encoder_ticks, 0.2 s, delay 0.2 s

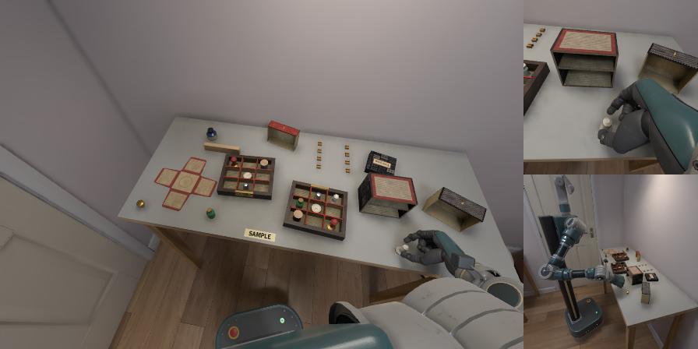R joints -48 8 56 122 69 -55 5, 212 -431 38, 33 37 -87, 75 -66 0, 15, tips 15 26 124, 15 68 125, 6 43 74, -10 40 66, -21 39 60. Torso joints 747. Base. Camera 119 -19 637, 55 -11 -83, -20 -98 0
1506,2142,2687,3432,2829,1420,2102,15,15,26,124,15,68,125,6,43,74,-10,40,66,-21,39,60,747,0,0,2048

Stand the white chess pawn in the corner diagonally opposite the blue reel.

1507,2142,2686,3430,2827,1421,2101,8,15,31,124,15,63,125,6,43,74,-10,40,66,-21,39,60,747,0,0,2048
